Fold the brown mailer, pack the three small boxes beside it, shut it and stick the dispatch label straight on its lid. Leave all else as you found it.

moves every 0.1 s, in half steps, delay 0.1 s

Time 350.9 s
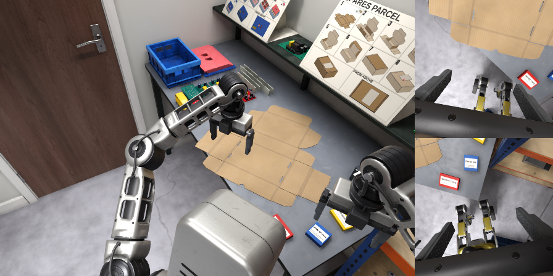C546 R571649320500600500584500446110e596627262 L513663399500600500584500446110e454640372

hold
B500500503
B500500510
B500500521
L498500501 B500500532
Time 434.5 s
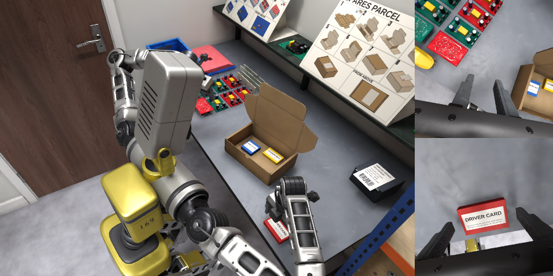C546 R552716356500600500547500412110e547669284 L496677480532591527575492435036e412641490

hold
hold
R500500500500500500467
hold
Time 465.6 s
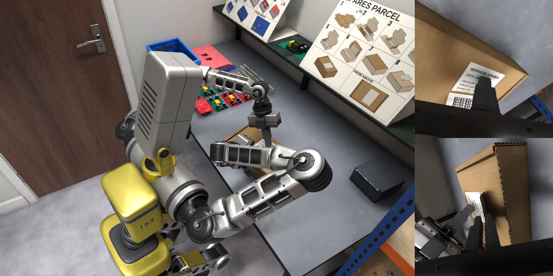C546 R537694420560560553455580461006e556633350 L553700432521590462584463459000e474649478

R509462456484500519500 L501494502
R543452437479500523540 L495482498
R563452429481498522540 L475482479
R570460431482498520540 L459492464
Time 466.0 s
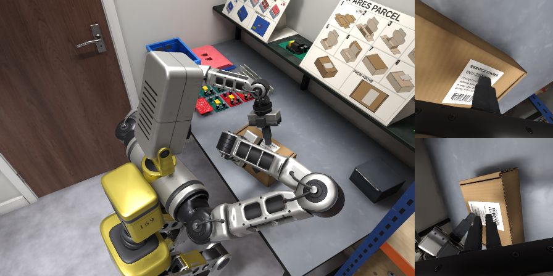C546 R541686409551574544445568451024e557633333 L552698432520590462584464459000e474648478

R581472436482496515521e497548394 L469514473
R588482437483494513500e491548414 L485528489
R590486439483494513500 L495522498
R590488439485494510500 L500506500
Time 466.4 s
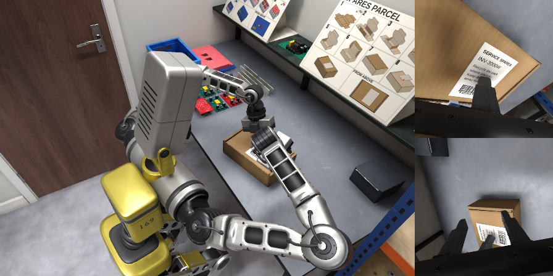C546 R559680395540584536439554442060e557644309 L547700427521590462584463459000e471647480

R590486439485494510500 L500492500
R583486441485496510500 L494478496
R551490464 L475478477e485478499
R517498487 L456494461e480476503
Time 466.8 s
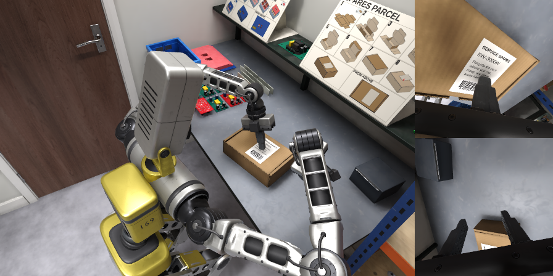C546 R577677383531591529437542435060e556652300 L546698426520590462584464459000e470646480

R502500499499500498500 L463516469e487490505
R501500502 L485530489e498506505
L497524499e501508504
L500510500
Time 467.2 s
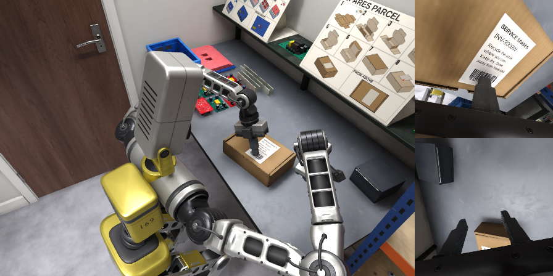C546 R578677382532591528438542434060e555652299 L540701421520590462584464459000e468644481

hold
hold
L497470503
L491434510498500501540
L476428533499500498540
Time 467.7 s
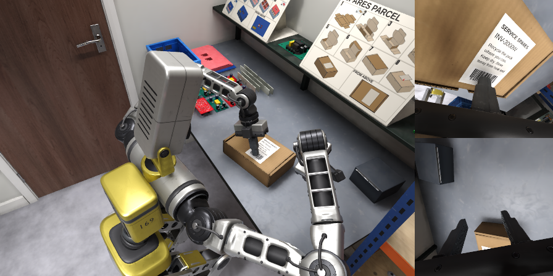C546 R578677382532590528438542434060e555652299 L539699421520590462584464459000e467643481

L459448556500500500540
L449464570501500502520e433494532
L446472572e428500531
L444476572e428506531
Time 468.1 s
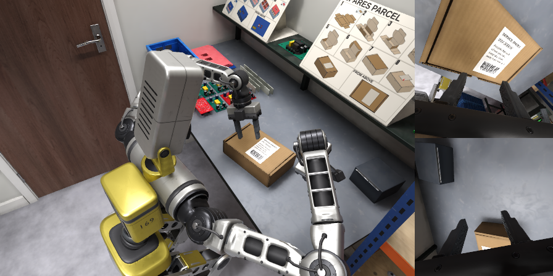C546 R578677382532590528438542434060e555652299 L532687432521590462584464460060e456640486

L444476572e430510528
L444474572e432512523
L444476572e432514519
L444476574e437514515
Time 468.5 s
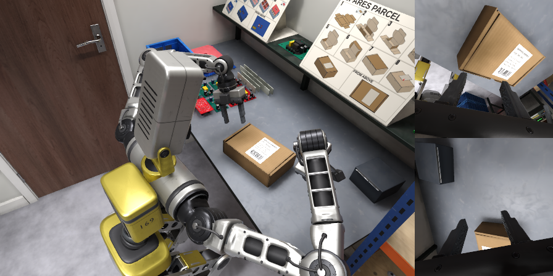C546 R578677382532590528438543434060e555652299 L519681447520590462584464460060e441642492

L449478568e444514510
L469486542
L490496514
hold
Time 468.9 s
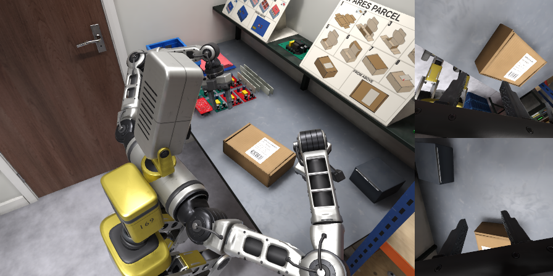C546 R577677382532590528438542434060e555652299 L509677461520590461584464459060e429645494

L502500499500500500500
hold
hold
L500500500
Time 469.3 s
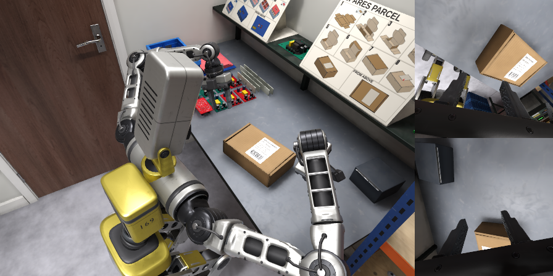C546 R578677382532590528438543434060e555652299 L509677461520590461584464459060e429645494

hold
hold
hold
hold
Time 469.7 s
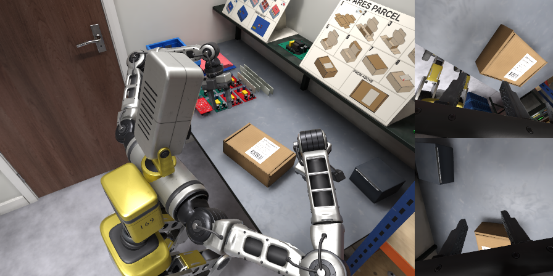C546 R578677382532590528438542434060e555652299 L509677461520590461584464459060e429645494

hold
hold
hold
hold
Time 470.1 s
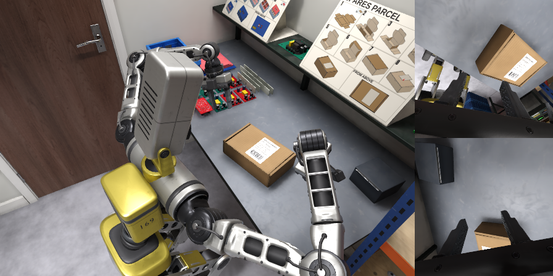C546 R578677382532590528438542434060e555652299 L509677461520590461584464459060e429645494

done
